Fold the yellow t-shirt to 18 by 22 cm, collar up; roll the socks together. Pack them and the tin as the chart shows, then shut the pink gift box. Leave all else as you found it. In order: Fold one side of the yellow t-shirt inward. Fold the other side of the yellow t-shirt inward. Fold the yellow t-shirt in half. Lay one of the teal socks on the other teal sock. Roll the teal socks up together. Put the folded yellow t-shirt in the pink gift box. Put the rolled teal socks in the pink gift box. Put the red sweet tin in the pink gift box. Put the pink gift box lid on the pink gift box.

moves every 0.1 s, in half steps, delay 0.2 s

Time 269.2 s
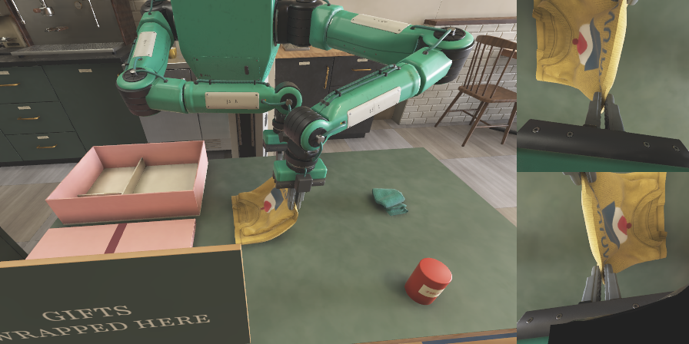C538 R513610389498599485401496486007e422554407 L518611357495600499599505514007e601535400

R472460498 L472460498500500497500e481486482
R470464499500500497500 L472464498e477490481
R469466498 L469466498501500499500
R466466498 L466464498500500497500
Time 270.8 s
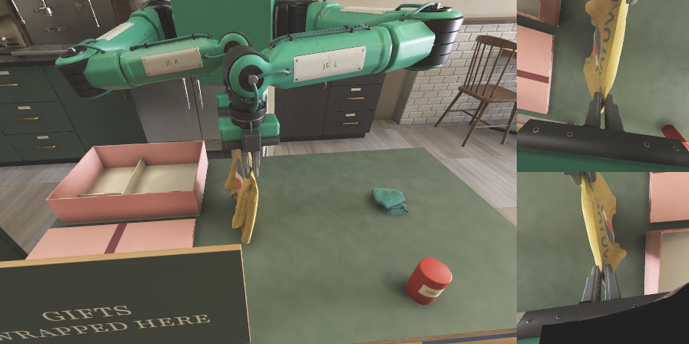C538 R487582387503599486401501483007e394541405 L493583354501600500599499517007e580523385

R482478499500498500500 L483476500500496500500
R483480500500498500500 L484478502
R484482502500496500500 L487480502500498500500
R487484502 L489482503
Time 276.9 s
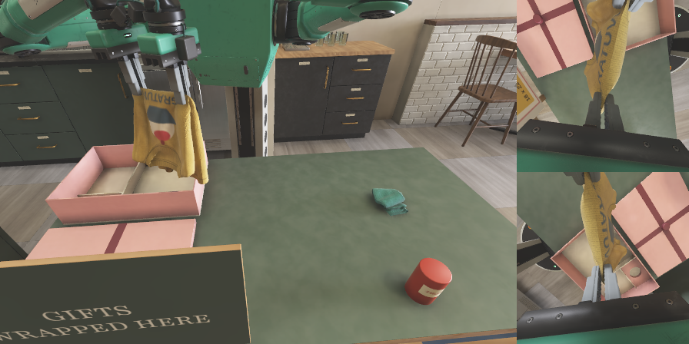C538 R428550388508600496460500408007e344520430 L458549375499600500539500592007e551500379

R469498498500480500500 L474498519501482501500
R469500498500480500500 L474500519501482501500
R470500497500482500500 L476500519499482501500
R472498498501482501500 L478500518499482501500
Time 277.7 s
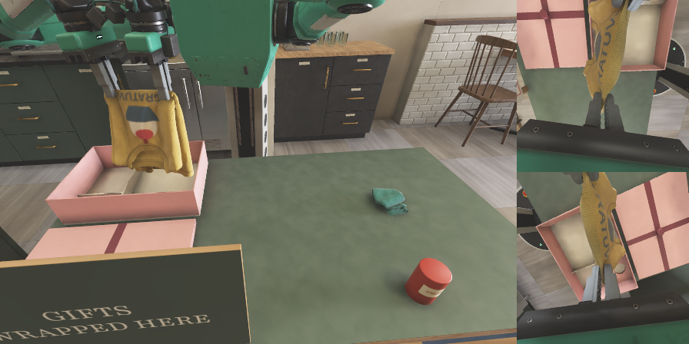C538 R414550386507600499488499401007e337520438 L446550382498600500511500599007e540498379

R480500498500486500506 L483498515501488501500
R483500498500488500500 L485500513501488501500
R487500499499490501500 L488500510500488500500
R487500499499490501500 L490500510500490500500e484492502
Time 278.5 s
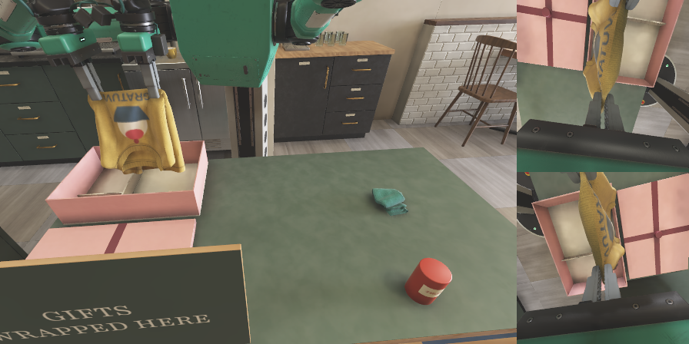C538 R407551385507600500504500400006e334522441 L440551387497600500495500600007e534496379

hold
hold
R503498503
hold
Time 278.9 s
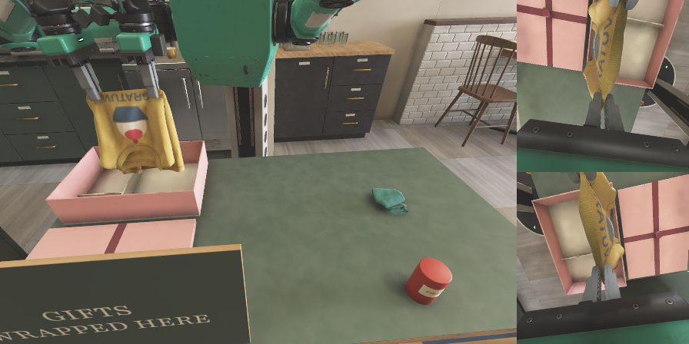C538 R407551385507600500505500400006e334522442 L439551387497600500495500600007e533496379

R504498501 L504498501
R507498501 L506498500
hold
L504498501
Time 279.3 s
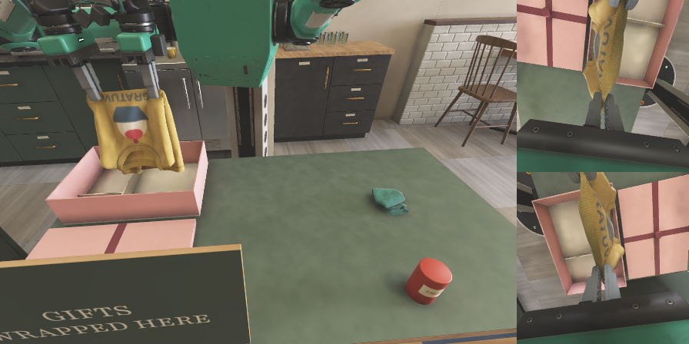C538 R407551385507600500505500400006e334522442 L439551387497600500495500600007e533496379

hold
hold
hold
hold
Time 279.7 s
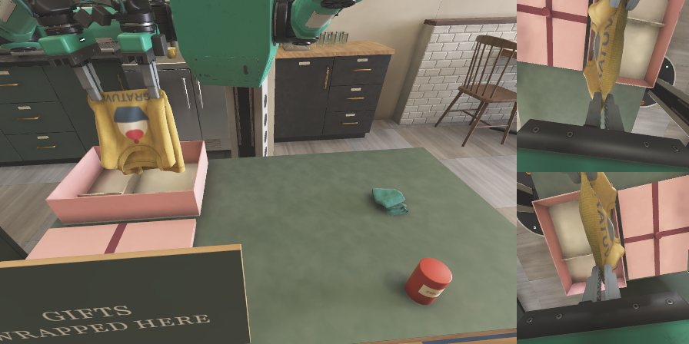C538 R407551385507600500505500400006e334522441 L440551387497600500495500600007e534496379

hold
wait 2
R502502507 L503502506
R502506510 L502506510
R500508511 L502508513
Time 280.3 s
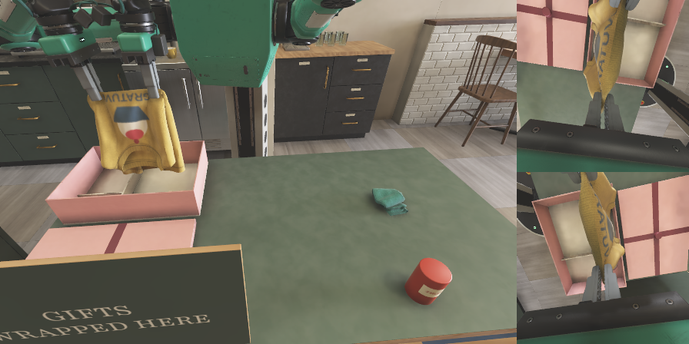C538 R407551385507600500505500400006e334522442 L440551387497600500495500600007e534496379

R500510514 L500510514
R500512517 L502512516
R500514517 L500514517
R500516514 L502518516501498501500
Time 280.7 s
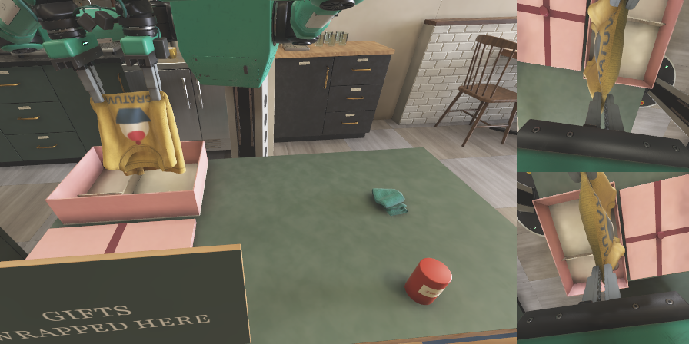C538 R407553387507600500505500400006e333523443 L439553389497600500495500600007e533497379

R500520511 L500520514
R502522510 L502522510
R502524507 L503524506
R502526504 L503526503
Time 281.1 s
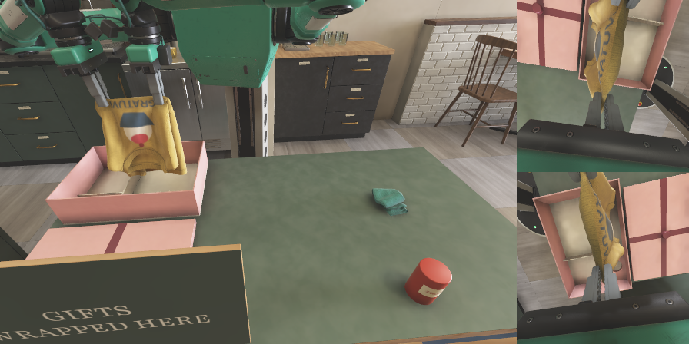C538 R406557390507600500505500400006e332525445 L439557392497600500494500600007e533499378

R503528503 L503530503
R501530501 L503532503e497514497
R501532501e501510501 L503530503
R503530503e499508501 L503528503
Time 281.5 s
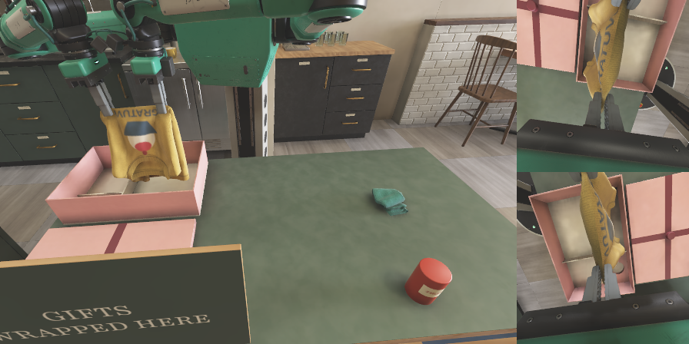C538 R406564391507600500505500400006e331528446 L439563392497600500494500600007e532502377

R504526501 L501526501
R503520494 L503524494
R502514486 L504516487
R505516480 L505516480
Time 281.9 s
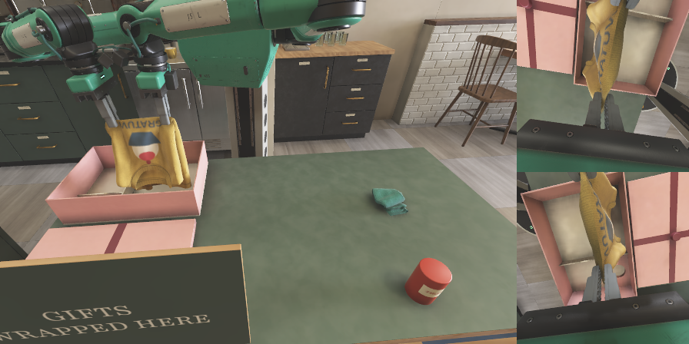C538 R406571391507600500505500400006e330531447 L439571392497600500494500600007e532506377

R505514474 L504514473
R505512472 L503514470
R503512470 L505512472
R502512474 L505512474
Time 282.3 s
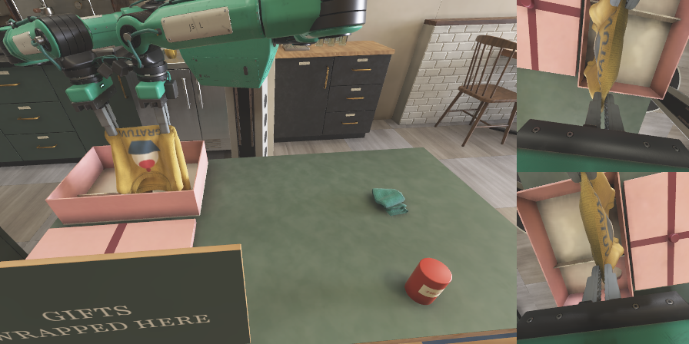C538 R407575386507600500505500400006e332533444 L439574388497600500494500600007e532508376

R504512479 L504512479
R504512482 L502512483e501506499
R502510486 L504512484
R503510489 L504510487
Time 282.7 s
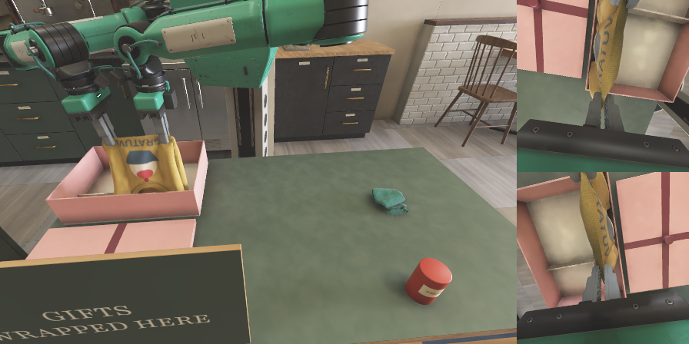C538 R407578379507600500505500400006e335534441 L440578381497600500494499600007e533511376

R504510490 L503508491
R504506490 L503506491499500501500
R503504494 L501506493
R501502499
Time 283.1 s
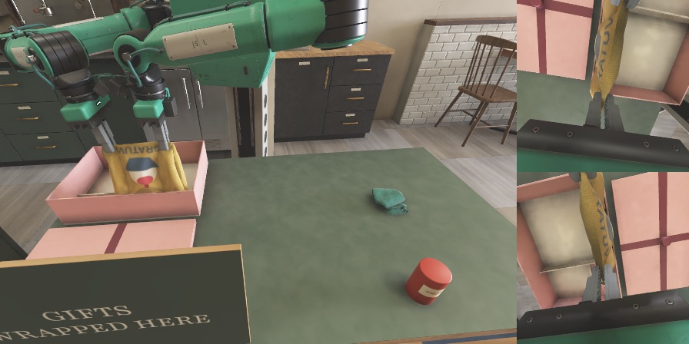C538 R407581376507600500505500400006e336535440 L440580378497600500494499600007e534512376

L501498501
hold
hold
hold
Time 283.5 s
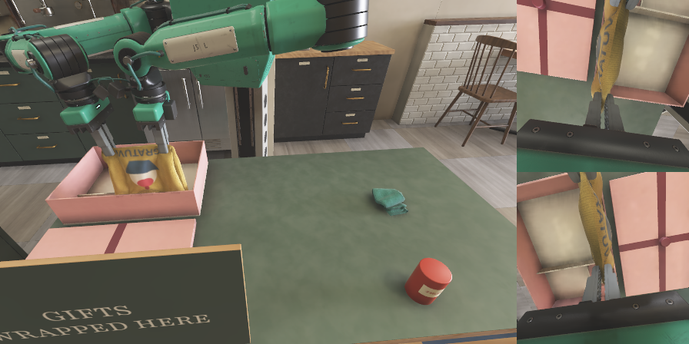C538 R407582375507600500505500400006e336536439 L440581377496600500494500600007e534513376

hold
R503500503 L502502504
R503506506497500500500 L503506506499500499500
R502510507 L502510507497500500500
R500510508497498500500 L500512508497500500500
R502510510496498499500 L503512511496500499500
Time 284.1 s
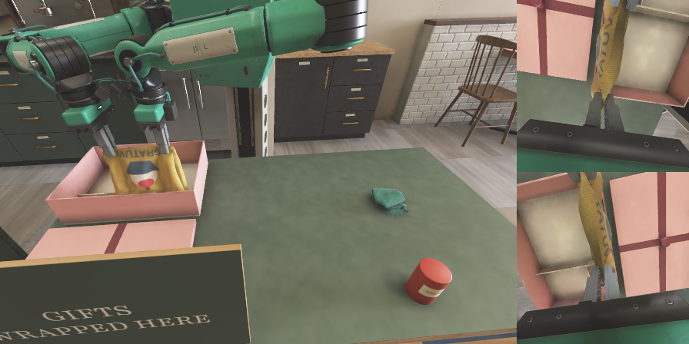C538 R407583376507600499505499400006e336536440 L440583378496600499494501600007e533513375

R502512513494500500500 L502512513494502500500
R500510517 L502510516
R501510520497500500500 L502510518497500500500
R502510521494500500500 L501510523494498500500
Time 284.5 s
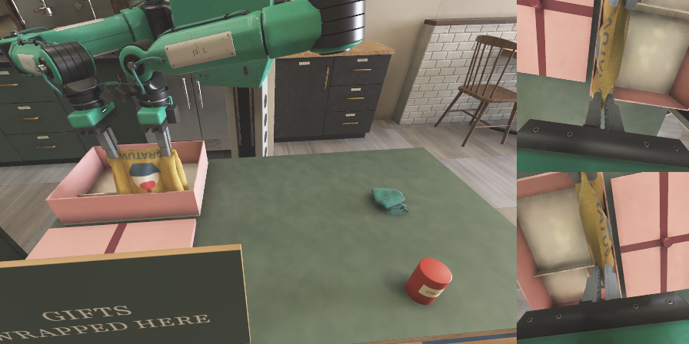C538 R407586378507600496505496400006e335538442 L440586380497600496495504600007e533514375

R502510524494500500500 L501510525494500500500
R499510527494500500500 L501508525494500500500e484494502
R501510528496498499500 L501510528494500500500
R501510528496500499500 L501510528494500500500
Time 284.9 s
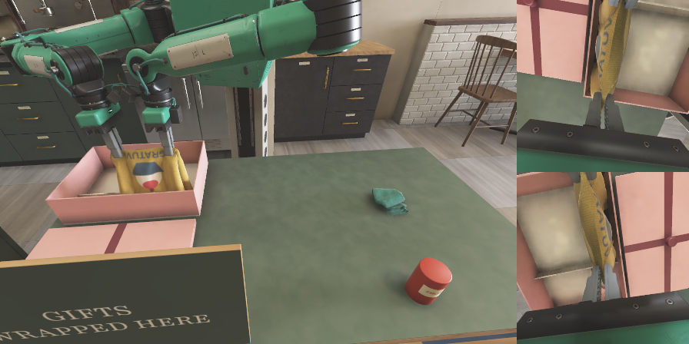C538 R407588383507599493505492400006e332539445 L440588384497600492495507600007e531514375

R499512527496500499500 L499512527496500499500
R499512527496500502500 L501512525
R501512528496500502500 L501514528497500500500
R502514527 L502514530496500502500
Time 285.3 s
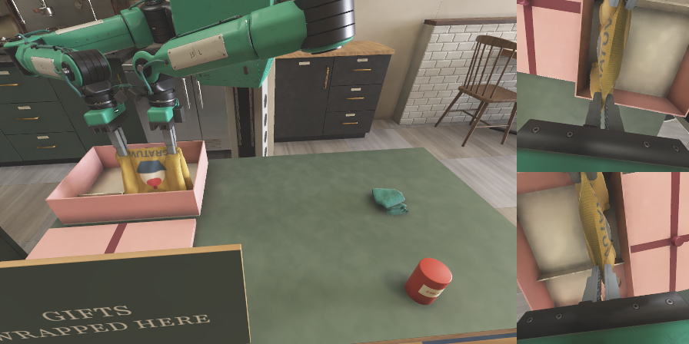C538 R406591389508599489506489401006e329541451 L439591390498599489495511599007e528513376

R501514528497500500500e489498517 L501514528496500502500
R501514528496500499500e489500520 L501514525497500500500
R501514525 L501514525496500499500
R499514524497500500500 L501514525
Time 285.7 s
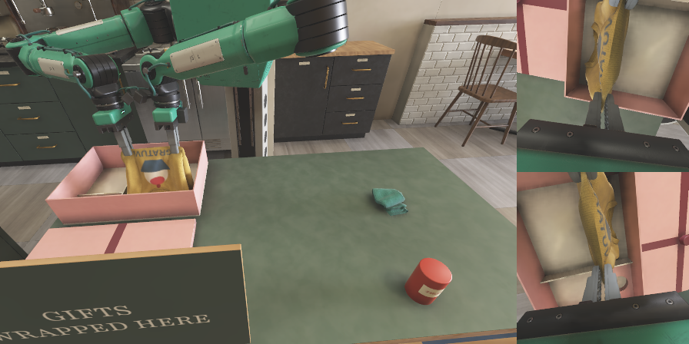C538 R406595394507599486505486401006e327541455 L439595396497599486495514599007e525515376

R501514523 L502516524
R502514521 L501516523
R502514521 L501514523499500501500
R501514523499500499500 L502514521
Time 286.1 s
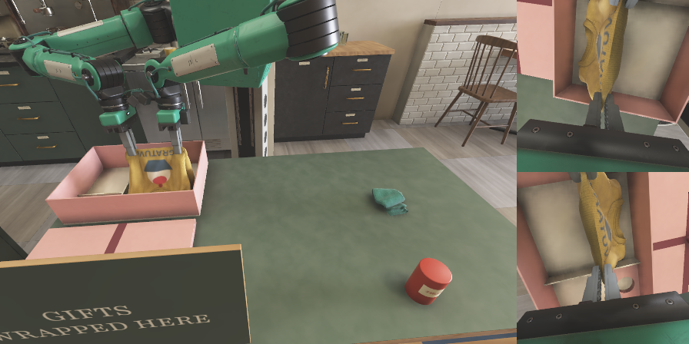C538 R406599399508599485505484401006e325543459 L439598401498599485495515599007e522516376

R501514520 L501514520
R500512517 L500512517499500499500
R502512516499500501500 L502512516
R502510513 L503510514
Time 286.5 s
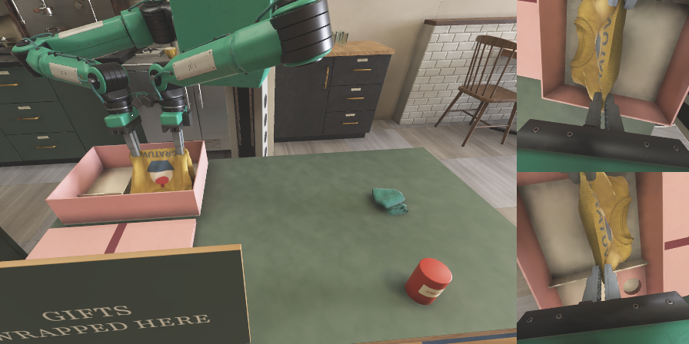C538 R406602404508598484505483402006e324544462 L438602406497599484495516599007e519519376

R502508513 L502508513499500501500
R503506511 L502508510
R503506508 L502506510e493502502
Le497496500
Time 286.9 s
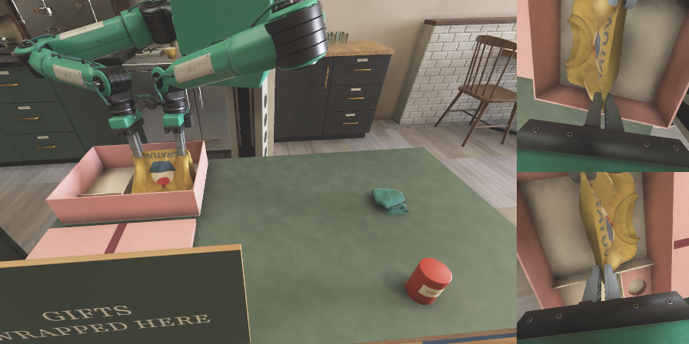C538 R406605406508598483505483402006e323545464 L438605408497598483495517598007e517520377

R500500503
R501498501
hold
hold
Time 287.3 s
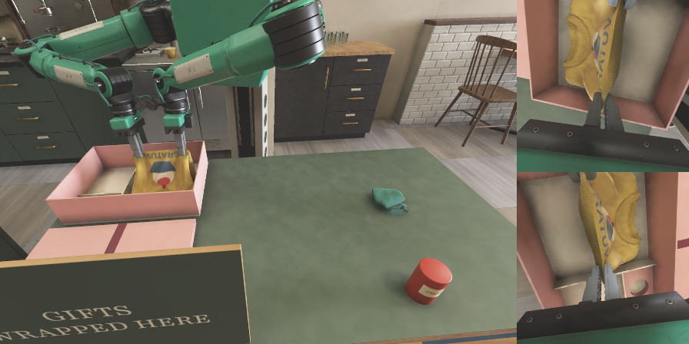C538 R406606407508598483505483402006e323546465 L438605409497598483495517598007e516520377

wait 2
R502500504 L502502504
R500502508 L503504508500498500500
R502506513 L503506511
R500506514503500500500 L500506514503500500500
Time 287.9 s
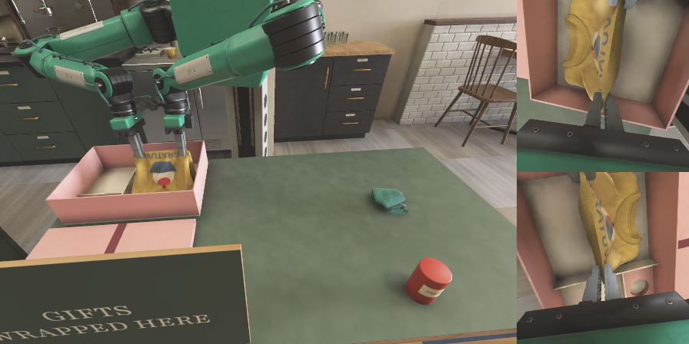C538 R405606408508598483505483402006e323546465 L438606409498599483495517598007e516521377

R500508514 L500508514
R500510517 L502510516
R501512520501500501500 L502512518501500501500
R501512520503500500500 L501512520503500500500
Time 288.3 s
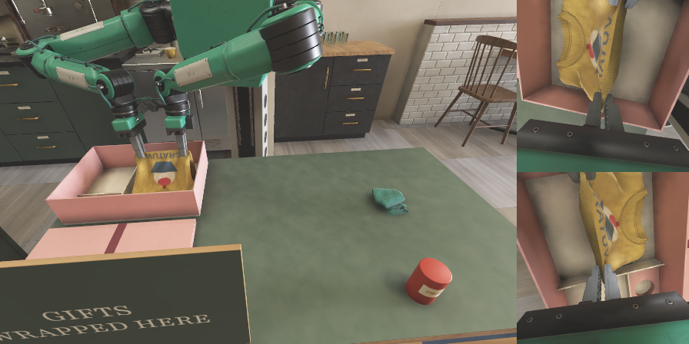C538 R405608410508598485505484401006e322546467 L438608412498599484495516599007e515522377

R501514520503500500500 L501514520503498500500
R501514520503500500500 L501516520504498501500
R502516521504500501500 L501516520504500501500
R502516521504500501500 L501516523504500501500
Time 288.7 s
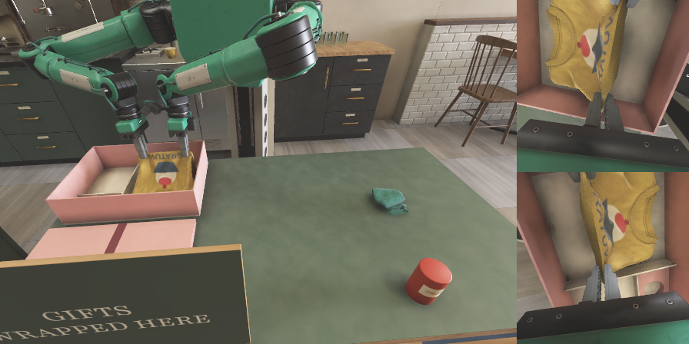C538 R405612415508599487505486401006e322548469 L438612416498599487494513599007e513526377

R501518523506500500500 L501518523504500501500
R501518523507500501500 L501518523506500500500
R501520523507500501500 L501520523507500501500
R501520520507500501500 L502520521507500501500
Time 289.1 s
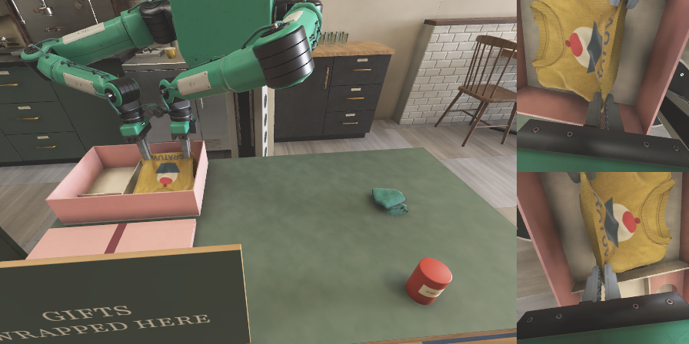C538 R405616419507599491505491401006e322549471 L438616421497600491494509599007e511530378

R501518520507500501500 L502520518507500501500
R502520521507498501500 L501520520507500501500
R501520520506498500500 L501518520507500501500
R500518517506500500500 L502518518507500501500e497516503
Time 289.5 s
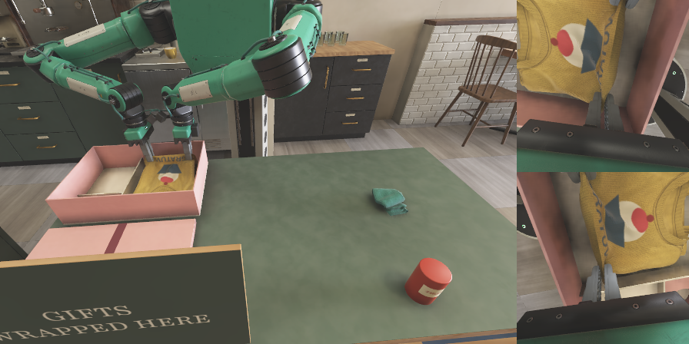C538 R405621424507600497506496400006e322551471 L437621425497600496494503600007e511535378

R500516517507500501500 L500518517506500500500
R502516516507500501500 L500516514506500500500
R500516514506500500500 L503516514507500501500
R502514513506500500500 L503516514507500501500
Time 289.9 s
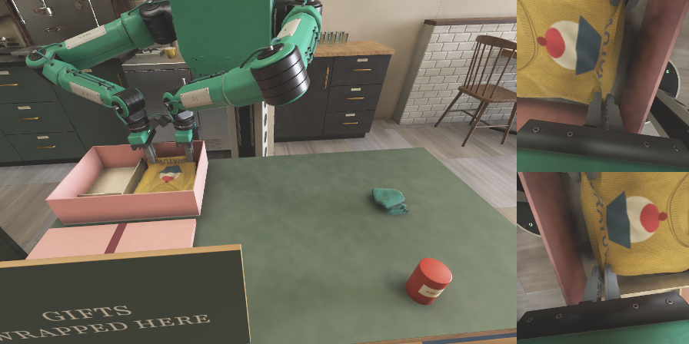C538 R404625427507600501506501400006e322553472 L437625428497600501494499600007e510538379

R502512513506500500500 L502512513
R502512510504500501500 L502510510503500500500
R500510508504500501500 L500510508504500501500
R502506507 L502506507
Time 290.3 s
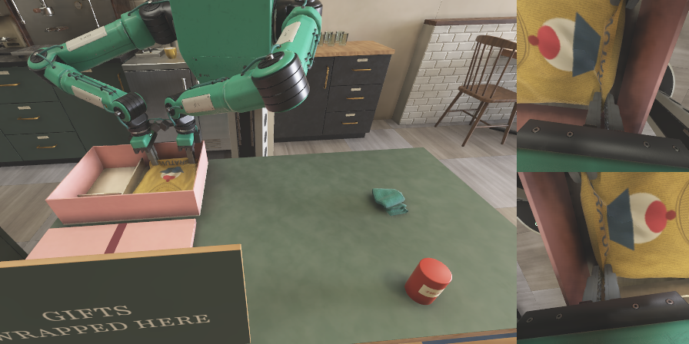C538 R404629430507600506506505400006e323554472 L437629431497600505495495600007e511542379

L502502504503498500500
hold
L501500501500500500500
hold
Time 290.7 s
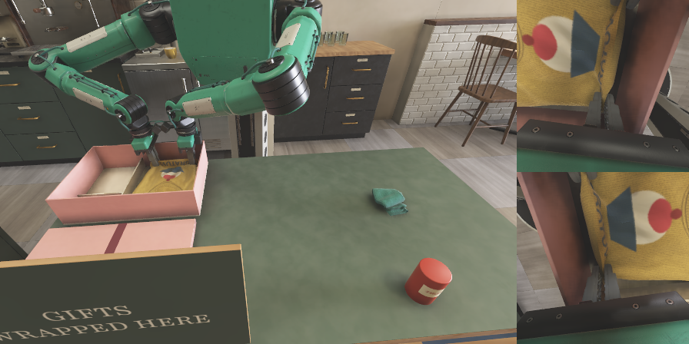C538 R404630430507600507506507400006e323555472 L437630432496600507494493600007e511544379

hold
hold
R500498500
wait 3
R503500500500500500512 L501498501500500500511
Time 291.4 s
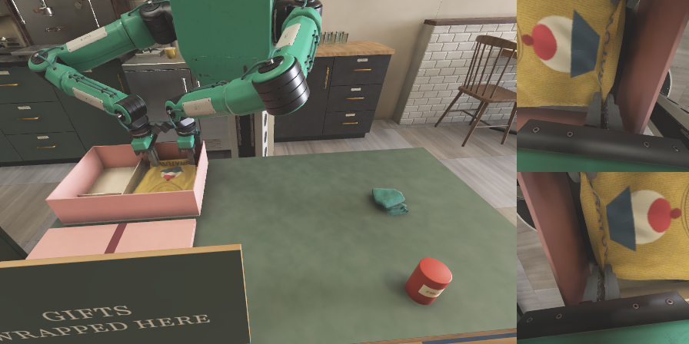C538 R404630430507600507506507400006e323555472 L437630432496600507494493600007e511544379

R504502498500502500518 L503498500500502500517
R504498498 L501494499
R503490500 L501490499
R503480500 L503482500499500501500
R501470499497500500500e496480496 L504472498496500502500
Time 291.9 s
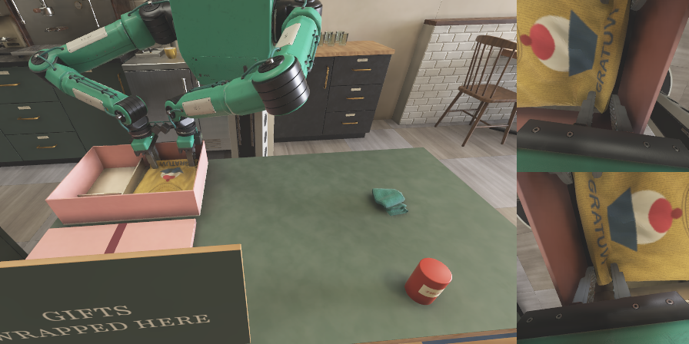C538 R404630430507600507505507400024e323555472 L437629431496600507495493600024e511543379

R501462493494500500500e496478496 L503462491494500500500
R502458483494498500500 L502456483496500499500
R503454462494498500500 L503454462494500500500
R505456442494500500500 L505458442492500500500e521458492
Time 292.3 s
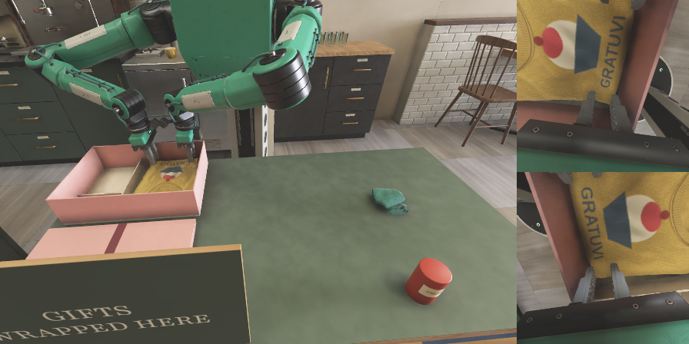C538 R404623428507600504505504400024e322551471 L437622430496600504495496600024e512538378

R508464433494500500500 L507466435e527460492
R507474438497500500500 L505474439
R505484463 L505484463
L503494489
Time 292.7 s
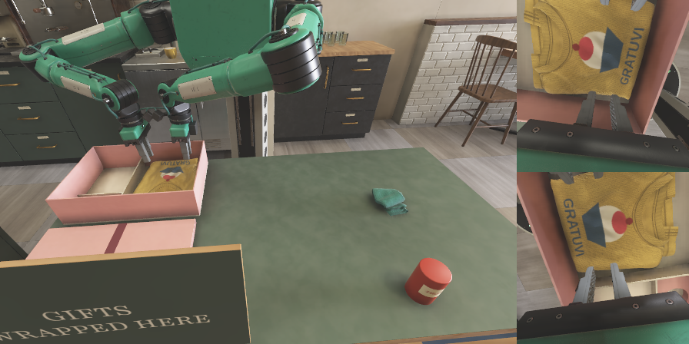C538 R405615415507600500505500400024e324549464 L438614417496600500495500600024e518530376

hold
hold
hold
hold
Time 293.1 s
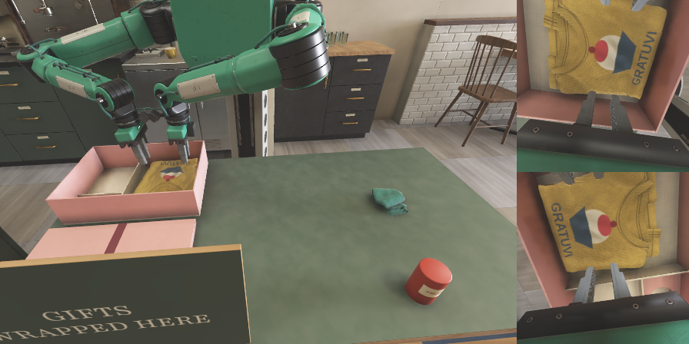C538 R405613412507600500505500400024e324548463 L438613414496600500495500600024e519529376

hold
L501500501
hold
hold
hold
